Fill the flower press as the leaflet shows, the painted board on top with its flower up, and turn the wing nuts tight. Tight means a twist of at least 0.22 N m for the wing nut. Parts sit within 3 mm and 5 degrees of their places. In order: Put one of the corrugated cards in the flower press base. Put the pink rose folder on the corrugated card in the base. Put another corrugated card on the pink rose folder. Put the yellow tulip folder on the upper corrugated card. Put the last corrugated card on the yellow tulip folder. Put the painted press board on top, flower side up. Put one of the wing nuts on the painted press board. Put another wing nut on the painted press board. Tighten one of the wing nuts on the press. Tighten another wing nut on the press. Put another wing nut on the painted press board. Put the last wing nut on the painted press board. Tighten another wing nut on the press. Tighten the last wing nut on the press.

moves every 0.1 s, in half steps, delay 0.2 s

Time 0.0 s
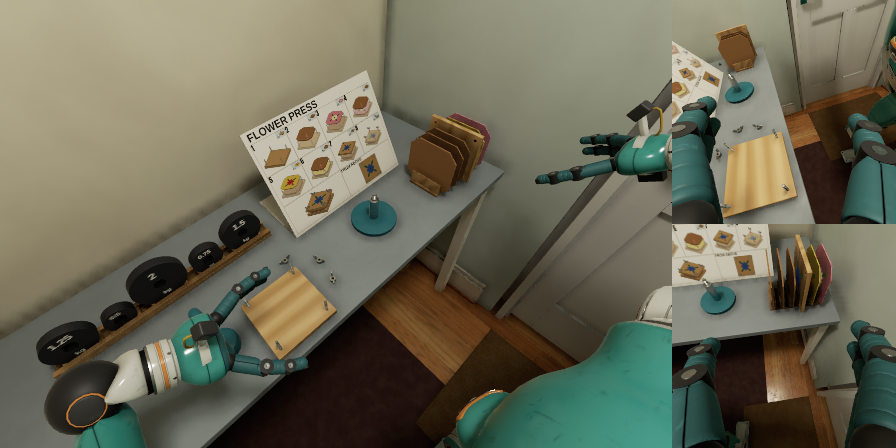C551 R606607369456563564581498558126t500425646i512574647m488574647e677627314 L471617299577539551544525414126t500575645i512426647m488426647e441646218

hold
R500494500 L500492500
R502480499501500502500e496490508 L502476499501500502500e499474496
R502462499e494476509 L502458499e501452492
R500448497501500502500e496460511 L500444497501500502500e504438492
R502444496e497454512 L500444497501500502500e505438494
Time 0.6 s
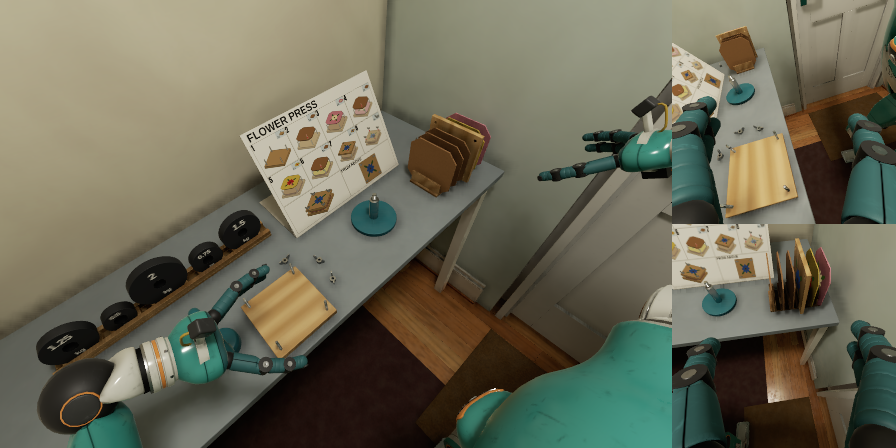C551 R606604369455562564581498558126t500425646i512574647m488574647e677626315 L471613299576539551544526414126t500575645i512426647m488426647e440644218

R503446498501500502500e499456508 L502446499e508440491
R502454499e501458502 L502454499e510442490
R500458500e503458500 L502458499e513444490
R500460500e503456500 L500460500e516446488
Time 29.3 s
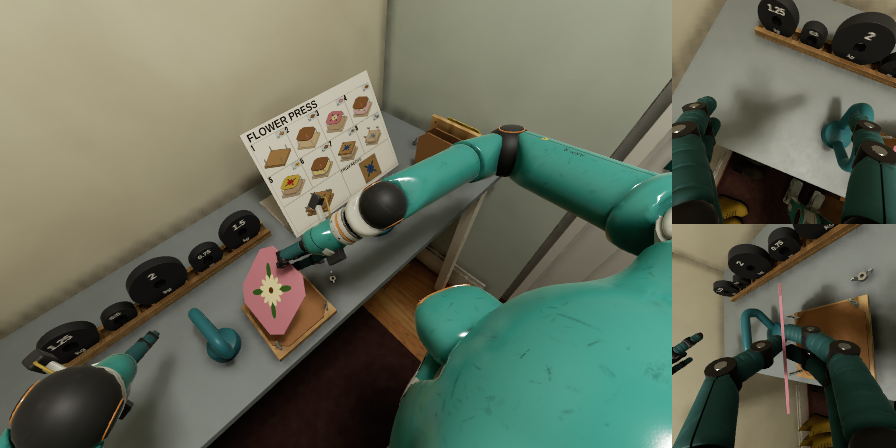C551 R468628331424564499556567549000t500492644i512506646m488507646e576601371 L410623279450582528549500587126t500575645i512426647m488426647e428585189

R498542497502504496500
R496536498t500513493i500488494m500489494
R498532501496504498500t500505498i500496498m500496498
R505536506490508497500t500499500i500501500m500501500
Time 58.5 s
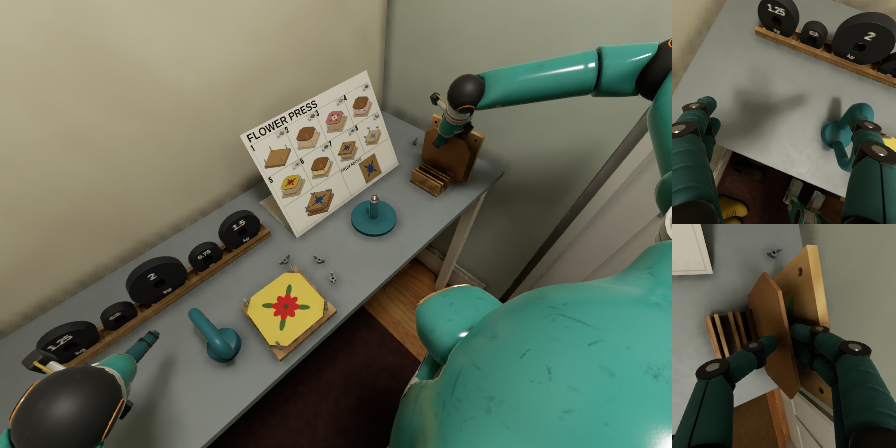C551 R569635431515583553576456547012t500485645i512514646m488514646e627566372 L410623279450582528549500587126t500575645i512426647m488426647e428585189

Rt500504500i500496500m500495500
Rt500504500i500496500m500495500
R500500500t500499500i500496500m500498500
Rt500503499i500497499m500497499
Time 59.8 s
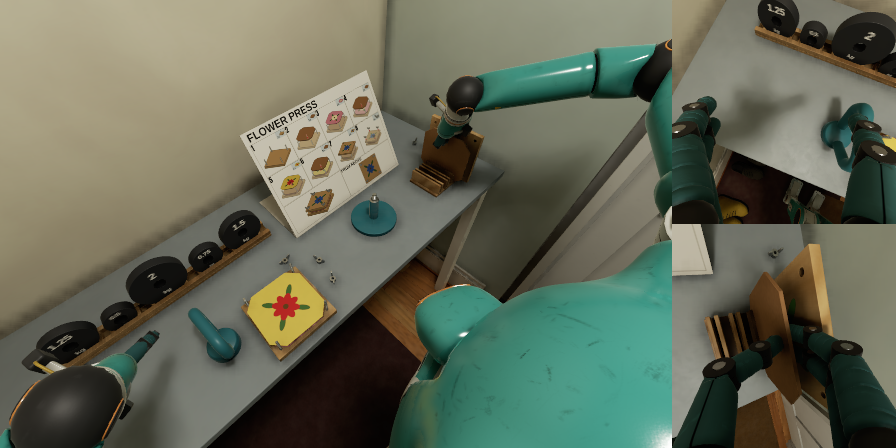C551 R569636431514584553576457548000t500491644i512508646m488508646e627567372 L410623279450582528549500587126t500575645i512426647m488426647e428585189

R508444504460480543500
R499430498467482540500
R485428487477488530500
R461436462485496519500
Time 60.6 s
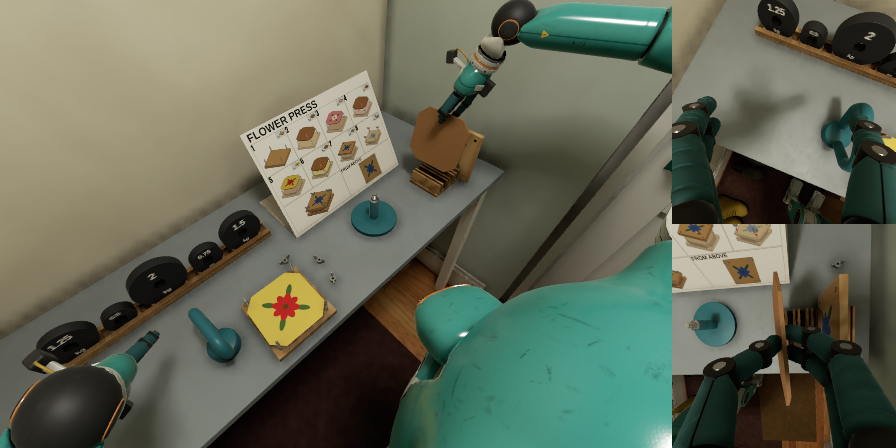C551 R559613422470593520575509566000t500491645i512506645m488506645e637559365 L410623279450582528549500587126t500575645i512426647m488426647e428585189

R416480416488500514500e477492510
R414484417491500514500
R415492414490500513500
R415496414490500513500
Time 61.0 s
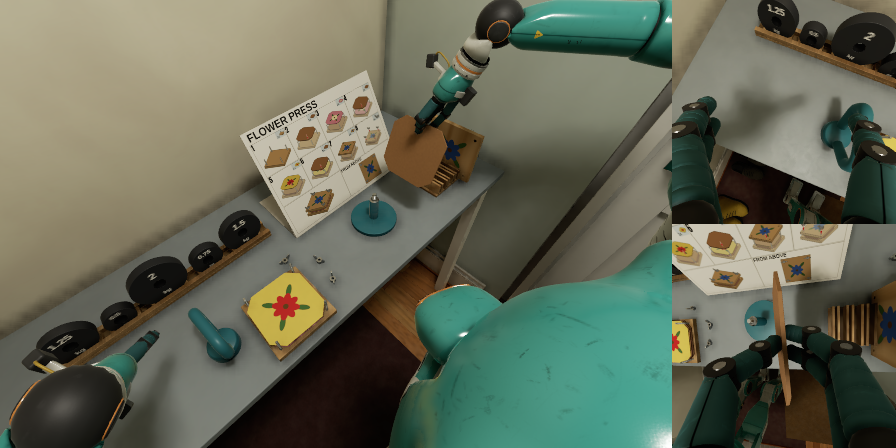C551 R541608404461591513573522565000t500491645i512506645m488506645e634557367 L410623279450582528549500587126t500575645i512426647m488426647e428585189

R417498417490500513500
R418502419490500513500
R418504419488500511500
R418508419488500511500e441504518
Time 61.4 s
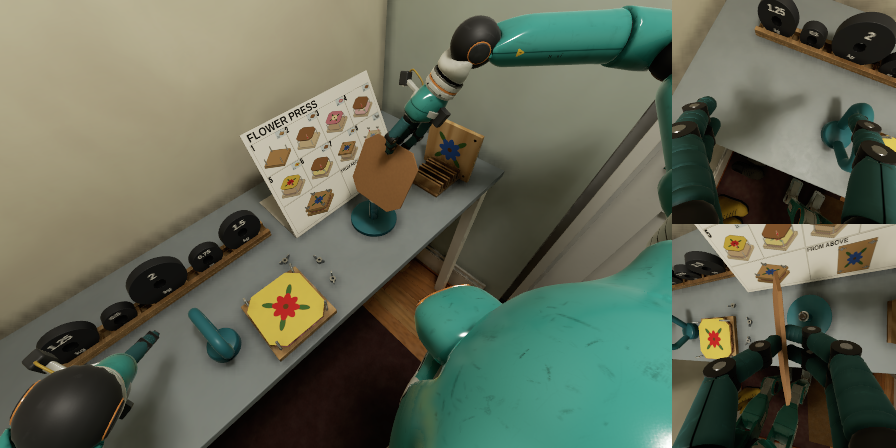C551 R522607385452588507571534562000t500491645i512506645m488506645e626558370 L410623279450582528549500587126t500575645i512426647m488426647e428585189

R416512416491500512500
R416516416491500512500
R416520416488498511500
R417524417487498512500
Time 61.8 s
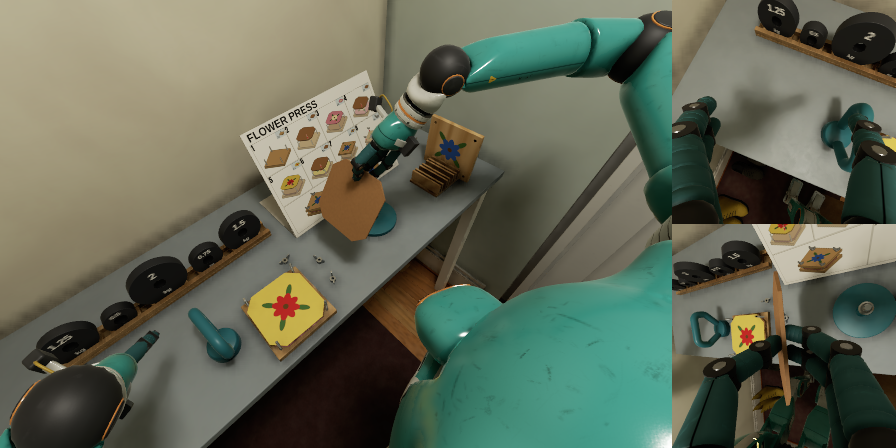C551 R504609367446584501568543559000t500491645i512506645m488506645e612559375 L410623279450582528549500587126t500575645i512426647m488426647e428585189

R417528417488500514500e419526506
R420532418488500514500e417530500
R421536419487500512500
R426542426487500512500
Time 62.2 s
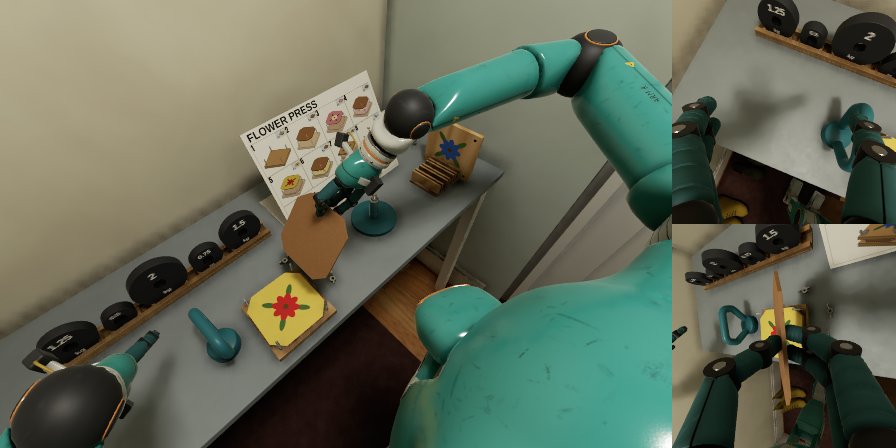C551 R486615349438578493563554556000t500491645i512506645m488506646e595565377 L410623279450582528549500587126t500575645i512426647m488426647e428585189

R435546434487500512500i500488495m500487494
R450538450490500510500
R469524469495500506500
R485512484498500504500
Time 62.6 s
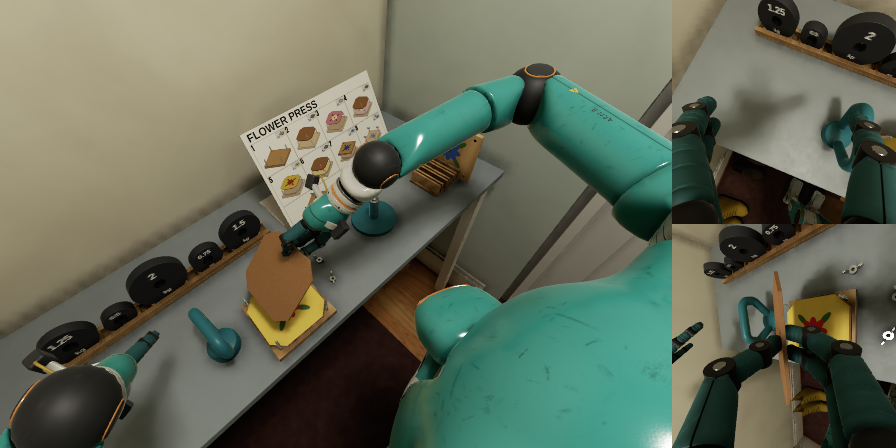C551 R470624333432572485558565550000t500491645i512506645m488506646e578575375 L410623279450582528549500587126t500575645i512426647m488426647e428585189

hold
hold
hold
R501508502502500499500
R501518502504500495500
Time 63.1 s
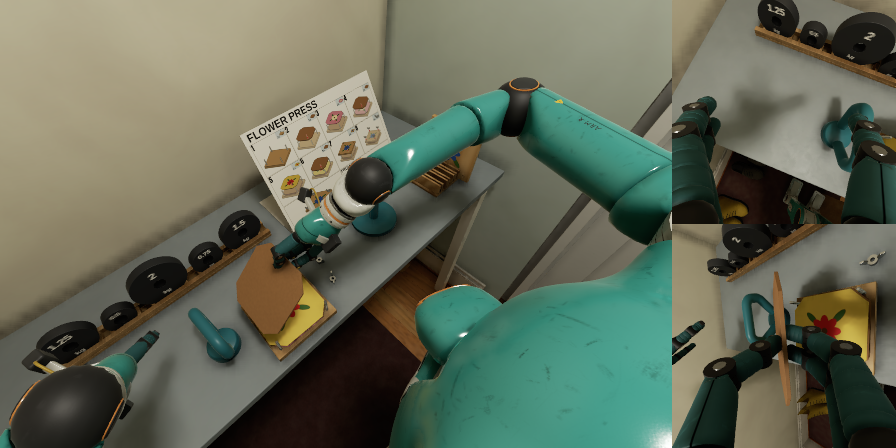C551 R467626330430570485556567549000t500491645i512507645m488506646e574580374 L410623279450582528549500587126t500575645i512426647m488426647e428585189

R500532500507502490500
R499540498509504486500e473498491
R498542497507504490500e474502489
R496536495504502495500t500515492i500491496m500490496
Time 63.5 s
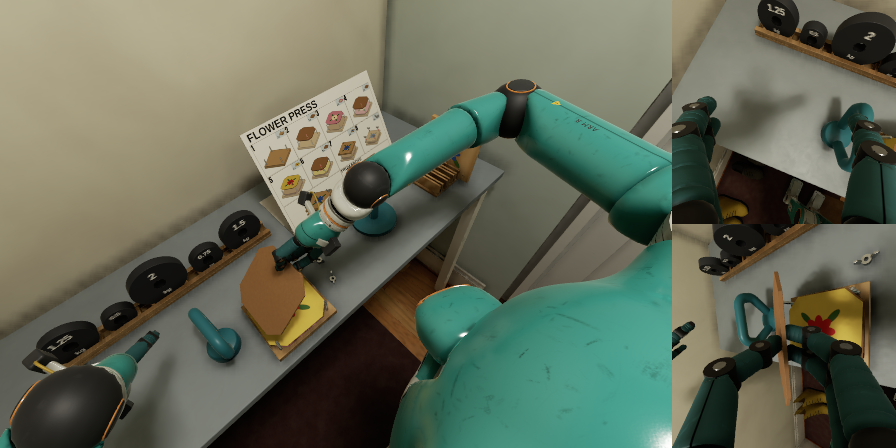C551 R467630331433573487559563550000t500491645i512507645m488506646e572581373 L410623279450582528549500587126t500575645i512426647m488426647e428585189

R501534502498504497500t500505498i500497499m500497499
R505536506493506498500t500499500i500501500m500501500
R508540511490506500500t500498500i500502500m500502500
R512546513486508501500t500497500i500503500m500503500
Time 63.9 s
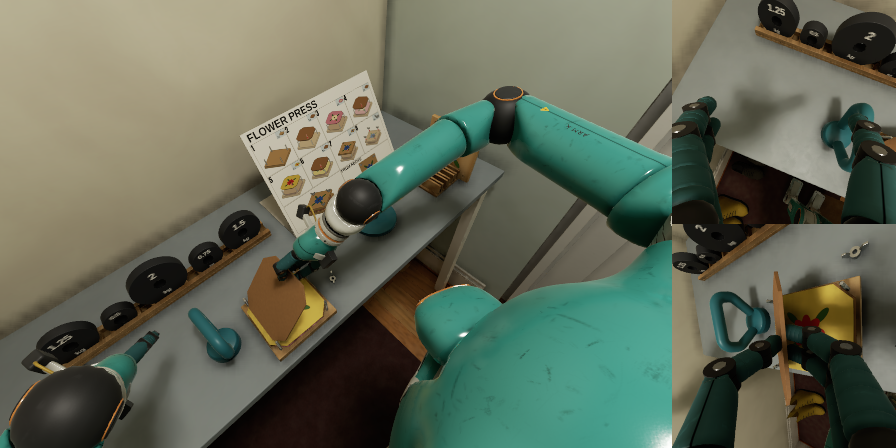C551 R467638330437577490564558550000t500491645i512507645m488507646e569583372 L410623279450582528549500587126t500575645i512426647m488426647e428585189

R514548515486508501500t500497500i500503500m500503500
R512546513486506501500
R510548513484506499500i500502500m500503500
R510546513484504499500t500499500i500502500m500503500
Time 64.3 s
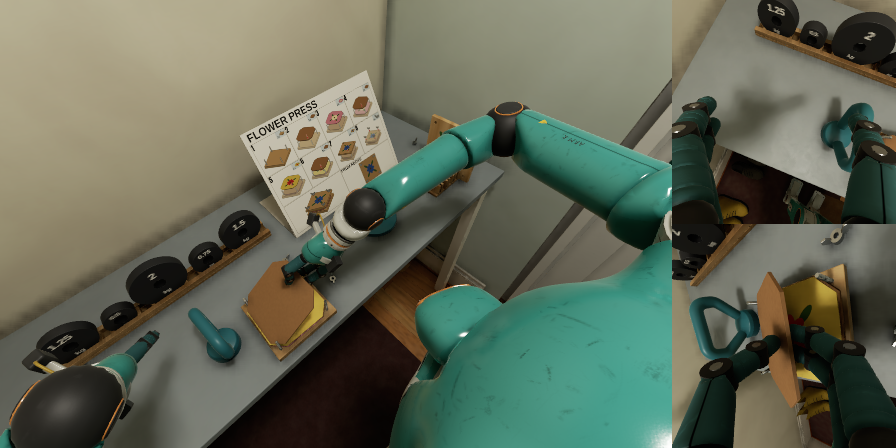C551 R469648333436576487566563541005t500487645i512510646m488510646e573591372 L410623279450582528549500587126t500575645i512426647m488426647e428585189

R511538512489502498500t500499500i500502500
R514526515492502499500e517506502
R518510517e519496505
R522496519e524488509
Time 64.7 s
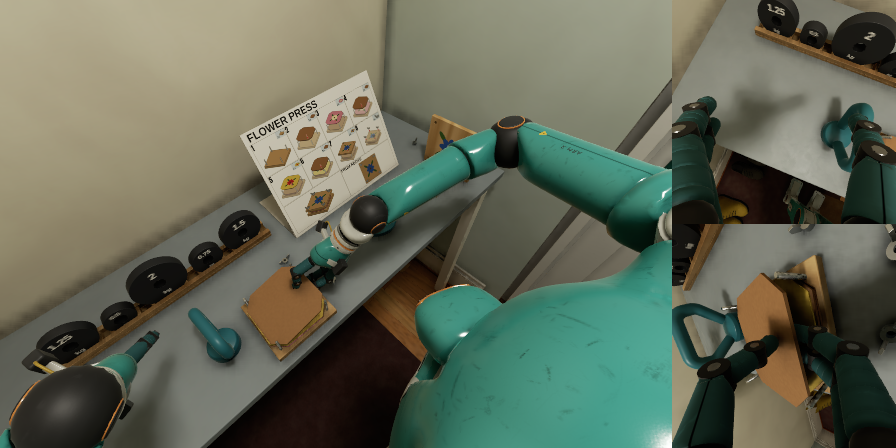C551 R472657335436575481568566532010t500486645i512512646m488513646e577597372 L410623279450582528549500587126t500575645i512426647m488426647e428585189

R522480519
R519466515
R514468512
R508478507t500499500i500501500m500501500
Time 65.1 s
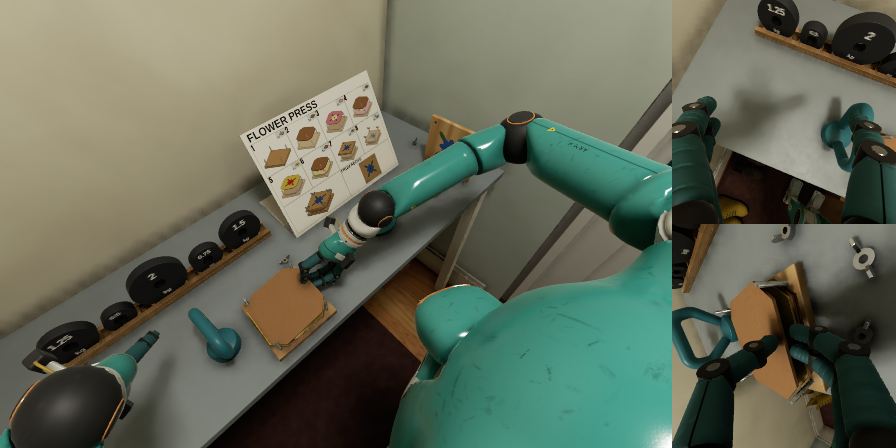C551 R476657339436574480568567530011t500485645i512513646m488513646e582595374 L410623279450582528549500587126t500575645i512426647m488426647e428585189

R502488503
hold
hold
R511494512504506492500t500495500i500505500m500505500
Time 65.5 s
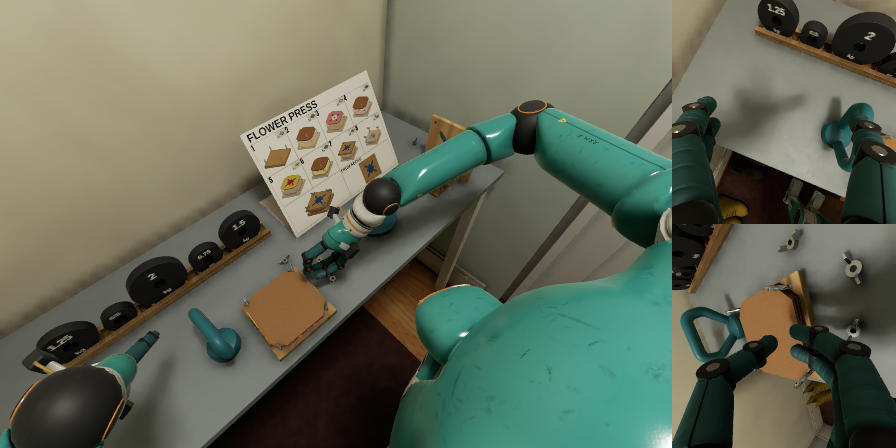C551 R478651341436574480568567531012t500485645i512514646m488514646e585591375 L410623279450582528549500587126t500575645i512426647m488426647e428585189

R524486525508514484500t500487500i500514500m500513500
R544476544514524472500t500479500i500521500m500521500
R559472561518534461500t500474500i500526500m500526500e498430507
R569468571521538459500t500472500i500528500m500528500
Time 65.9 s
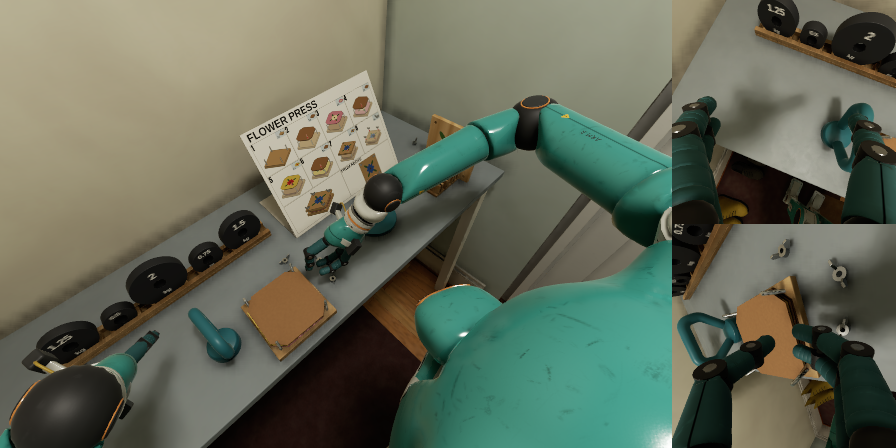C551 R481650344440578485573562529021t500480645i512518646m488518646e585589376 L410623279450582528549500587126t500575645i512426647m488426647e428585189

R574470574523538457500t500472500i500529500m500529500
R578472579524536462500t500472500i500529500m500529500
R575476579523534465500t500479500i500521500m500521500
R577480577525534466500t500488500i500512500m500513500
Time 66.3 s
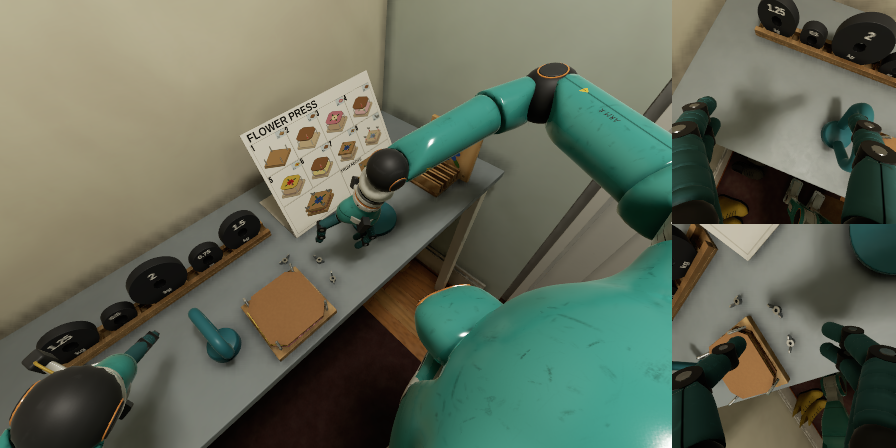C551 R496644358464593510593534514084t500448646i512550647m488549647e586574377 L410623279450582528549500587126t500575645i512426647m488426647e428585189

R577480577527534469500t500494500i500507500m500507500e500462497
R576482580528534471500t500495499i500504500m500504500
R579484583528534471500t500497500
R579488581529532473500t500499500
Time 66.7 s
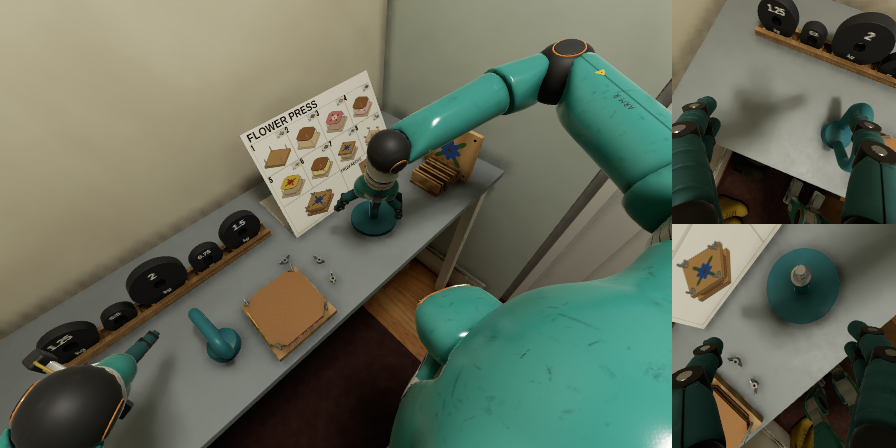C551 R513639376492594533599511493126t500428646i512571647m488572647e587566376 L410623279450582528549500587126t500575645i512426647m488426647e428585189

R579492581532532473500
R578496579533532475500
R576500580533530475500
R575504579536528475500e487510500
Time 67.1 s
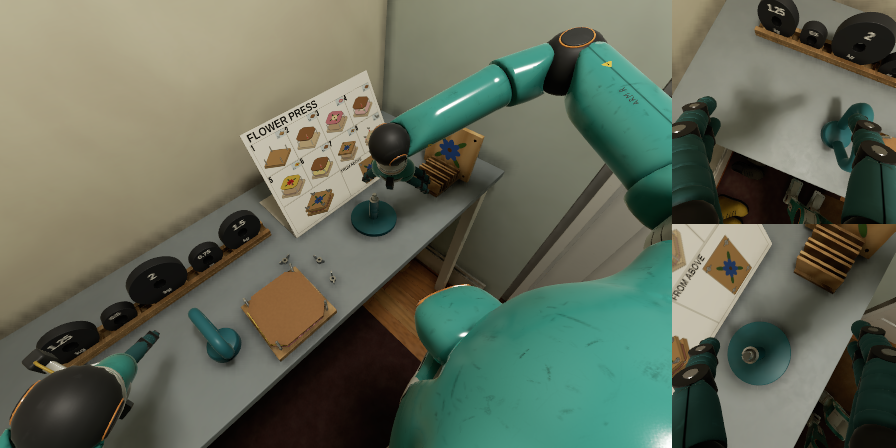C551 R531636394521584551595495469126t500425646i512574647m488574647e588563376 L410623279450582528549500587126t500575645i512426647m488426647e428585189

R574510577539528475500
R574516577542528476500
R575524576543528474500e468536497
R571530574548526474500e455542494
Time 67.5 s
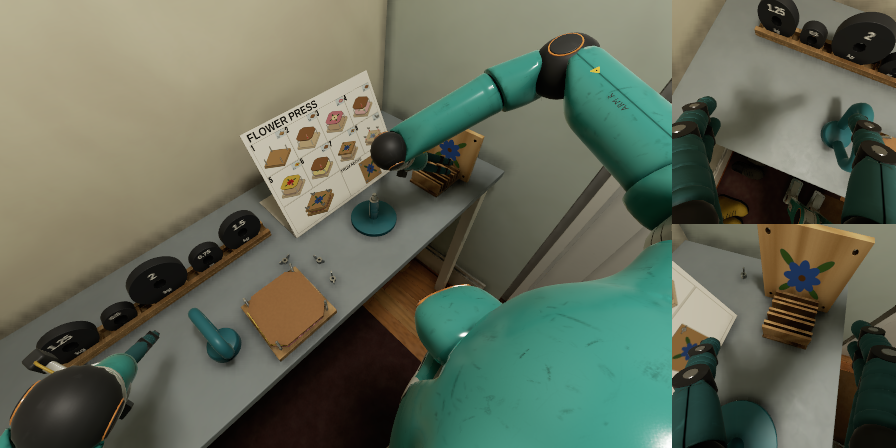C551 R548636411547562562584489447126t500425646i512574647m488574647e586565376 L410623279450582528549500587126t500575645i512426647m488426647e428585189

R561532567546522475500e454560492
R546530548535516481500
R529520531524510489500
R514512515
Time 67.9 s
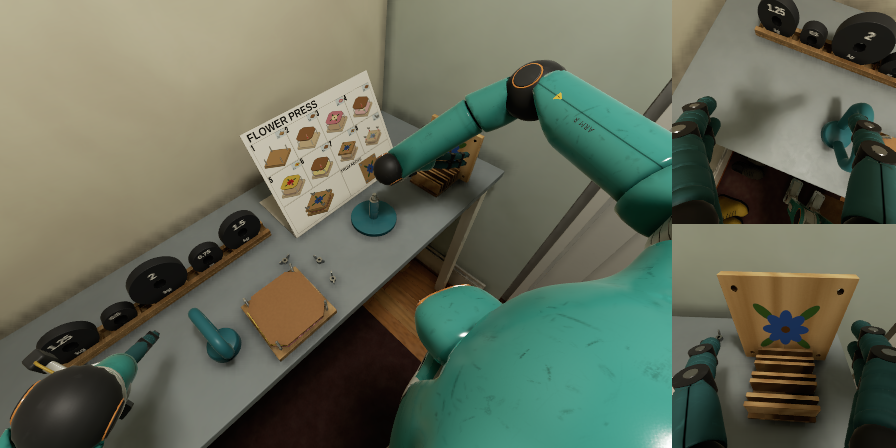C551 R564641427569529566570495429126t500425646i512574647m488574647e578576375 L410623279450582528549500587126t500575645i512426647m488426647e428585189

R504506502503500498500
hold
R499500498500500500500
R498500501
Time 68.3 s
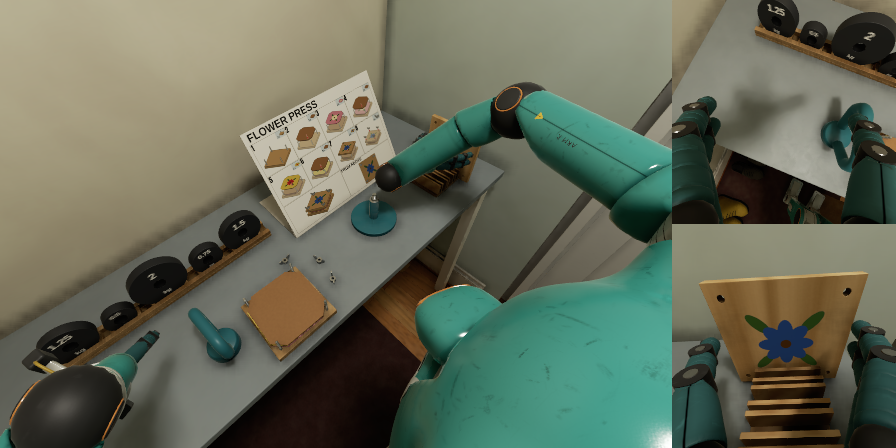C551 R568644431574518565566500425126t500425646i512574647m488574647e576582375 L410623279450582528549500587126t500575645i512426647m488426647e428585189

Rt500495497i500505498m500505498
Rt500486491i500514492m500514492
Rt500478484i500523486m500523486
Rt500478483i500524484m500523484
